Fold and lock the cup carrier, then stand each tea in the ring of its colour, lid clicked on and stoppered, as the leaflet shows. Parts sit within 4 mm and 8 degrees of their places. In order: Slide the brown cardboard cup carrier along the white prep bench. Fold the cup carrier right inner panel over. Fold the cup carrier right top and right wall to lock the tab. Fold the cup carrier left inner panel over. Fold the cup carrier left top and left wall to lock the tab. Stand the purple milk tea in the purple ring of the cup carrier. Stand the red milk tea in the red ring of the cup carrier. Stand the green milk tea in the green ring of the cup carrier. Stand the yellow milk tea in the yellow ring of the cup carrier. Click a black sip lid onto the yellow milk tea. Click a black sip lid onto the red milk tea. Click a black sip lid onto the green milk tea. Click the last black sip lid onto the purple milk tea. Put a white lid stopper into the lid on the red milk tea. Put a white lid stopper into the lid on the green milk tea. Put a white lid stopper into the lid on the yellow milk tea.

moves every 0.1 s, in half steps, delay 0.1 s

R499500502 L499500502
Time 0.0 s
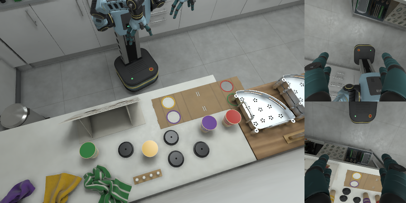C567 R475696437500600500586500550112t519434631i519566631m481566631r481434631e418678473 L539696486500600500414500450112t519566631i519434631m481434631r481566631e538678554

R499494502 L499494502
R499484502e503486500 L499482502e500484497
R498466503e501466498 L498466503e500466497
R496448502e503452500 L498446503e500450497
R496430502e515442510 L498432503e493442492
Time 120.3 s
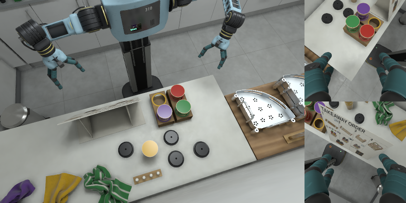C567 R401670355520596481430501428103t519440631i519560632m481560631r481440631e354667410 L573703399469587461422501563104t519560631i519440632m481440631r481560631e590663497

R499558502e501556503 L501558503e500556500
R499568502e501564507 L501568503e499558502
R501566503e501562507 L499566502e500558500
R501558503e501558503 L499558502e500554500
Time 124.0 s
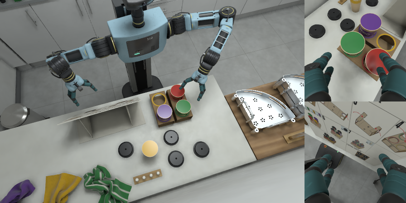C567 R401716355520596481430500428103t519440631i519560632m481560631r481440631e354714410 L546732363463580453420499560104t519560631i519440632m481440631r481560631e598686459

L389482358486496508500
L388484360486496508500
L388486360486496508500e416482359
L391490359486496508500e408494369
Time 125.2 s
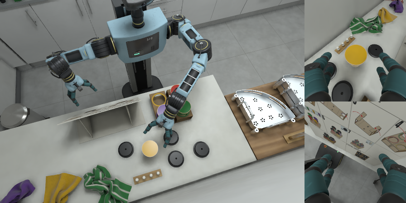C567 R401716355520596481430500428103t519440631i519560632m481560631r481440631e354714410 L495729298457567439418499557104t519560631i519440632m481440631r481560631e554687400

L467526456
hold
hold
hold
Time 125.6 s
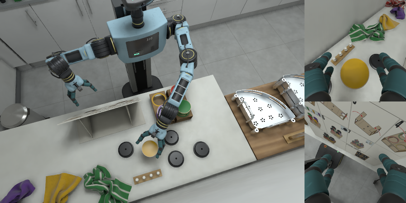C567 R401716355520596481430501428103t519440631i519560632m481560631r481440631e354714410 L488733288455562436418499557104t519560631i519440632m481440631r481560631e540695395

hold
hold
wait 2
L504498505
hold
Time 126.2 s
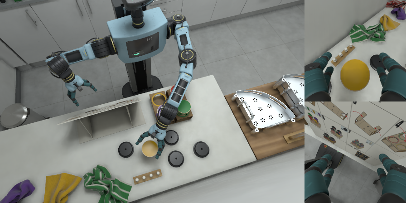C567 R401716355520596481430501428103t519440631i519560632m481560631r481440631e354714410 L487733287455561435417499556104t519560631i519440632m481440631r481560631e540696395

L504498505
hold
hold
hold
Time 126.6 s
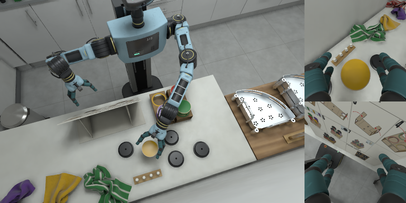C567 R401716355520596481430501428103t519440631i519560632m481560631r481440631e354714410 L488733287455561435417499556104t519560631i519440632m481440631r481560631e540696395

L502512505
L499528506
L499542506
L499548506
L499546506
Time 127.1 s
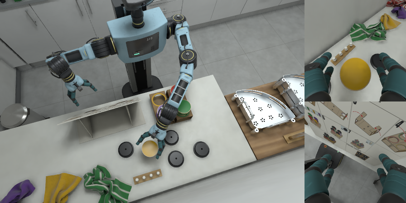C567 R401716355520596481430501428103t519440631i519560632m481560631r481440631e354714410 L488736287456561435417500556104t519560631i519440632m481440631r481560631e540697395

L502542505t500494500i500505500m500505500r500494500
L502530505t500488500i500511500m500511500r500488500
L503518504t500489500m500511500r500488500
Lt500489500i500510500m500510500r500489500
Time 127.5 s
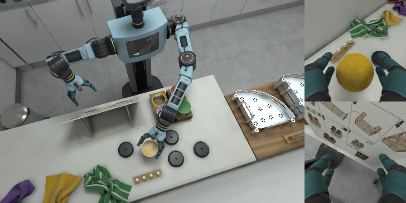C567 R401716355520596481430501428103t519440631i519560632m481560631r481440631e354714410 L488743288455561435417499556094t519555631i519444632m481444632r481555631e540701395

Lt500496500i500503500m500503500r500496500
Lt500496500i500503500m500499500r500501500
Li500503499r500501500
hold
Li500499500r500499500
L500498504t500496500i500504501m500507501r500492501
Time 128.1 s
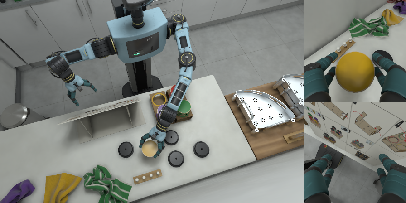C567 R401716355520596481430501428103t519440631i519560632m481560631r481440631e354714410 L488745288455561435417499556074t519544631i519454631m481449631r481550631e540701395

Lt500492499i500510500m500513500r500486500
Lt500491499i500514500m500515500r500484500
hold
Lt500507501i500494500m500505500r500496500
Lm500506500
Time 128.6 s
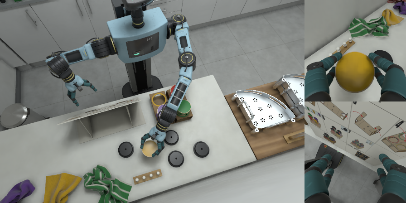C567 R401716355520596481430501428103t519440631i519560632m481560631r481440631e354714410 L487745288455561435417499556054t519536630i519465631m481452632r481547631e540701395

Lm500507499r500495499
Lm500508499
L502488505m500509499r500493500
L502468505m500509500r500492501
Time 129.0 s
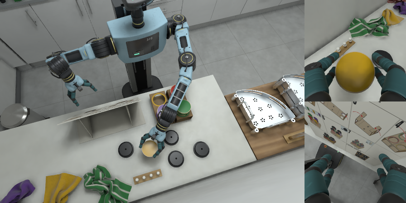C567 R401716355520596481430501428103t519440631i519560632m481560631r481440631e354714410 L488745288455561435417499556071t519544632i519457632m481452631r481548630e540701395

L505438516t500500499m500510500r500491500
L507408536r500490500
L512390561500502500500m500511501r500489501
L518388588r500488501e588394540
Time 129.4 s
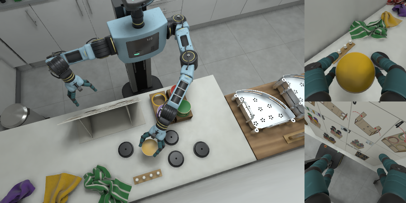C567 R401716355520596481430501428103t519440631i519560632m481560631r481440631e354714410 L488738289456561435417499556072t519544631i519456632m481453630r481548630e543697395

L521396610500504500500m500512501r500487501e594388557
L523410627
L524424637502506501500m500513500r500486500
L526434643m500514500r500485500
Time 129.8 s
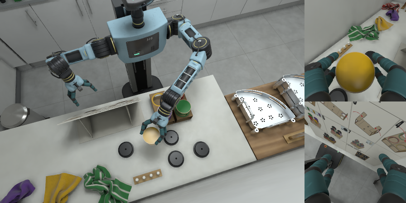C567 R401716355520596481430501428103t519440631i519560632m481560631r481440631e354714410 L490722303455561435418500557072t519544631i519456632m481452631r481548631e557680403

L528444646503508499500m500515500
L526452650503510499500r500484500
L527464653503510499500m500516500r500483500e574460601
L529474653503512499500m500517500e572472604
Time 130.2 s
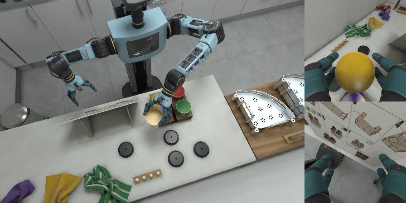C567 R401716355520596481430501428103t519440631i519560632m481560631r481440631e354714410 L494713324453561436419500559072t519544631i519456632m481452631r481548631e570667417

L529488653502512501500r500482500
L529506653502514501500m500518499r500481499
L527530645502514501500m500519499
L523558632503514499500r500480499
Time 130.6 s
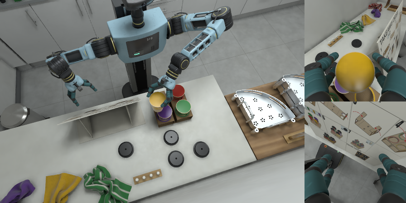C567 R401716355520596481430501428103t519440631i519560632m481560631r481440631e354714410 L499710347450561439423500563072t519544631i519456632m481453631r481548631e581664433

L518578604503512499500m500520499
L511584570503510499500r500479499
L506568542m500521499r500478498e516522509
L502544522
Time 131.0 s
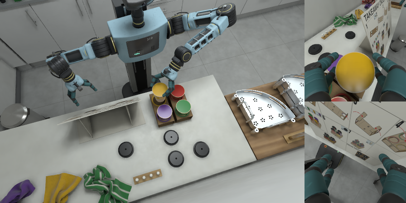C567 R401716355520596481430501428103t519440631i519560632m481560631r481440631e354714410 L502720364446561442427500568072t519544631i519456632m481453631r481548631e589669443

Lm500522499r500477498
Lm500523499
Lr500476499
Lm500524498r500475498
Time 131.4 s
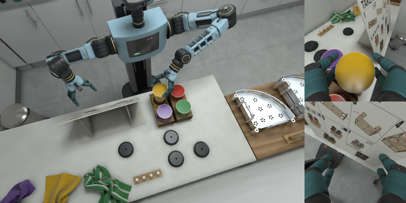C567 R401716355520596481430501428103t519440631i519560632m481560631r481440631e354714410 L502726366445561443428499569072t519544631i519456632m481453631r481547631e590671443

hold
Lm500525498r500474498
hold
L500504504m500526498r500473497
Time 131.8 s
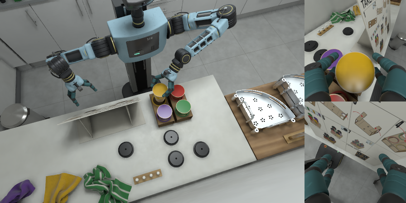C567 R401716355520596481430501428103t519440631i519560632m481560631r481440631e354714410 L502726366445561443428499569072t519544631i519456632m481453631r481547631e590671443

L497518505m500527498
L496540507r500472497
L496560507m500528498r500471498
L497572505r500471497
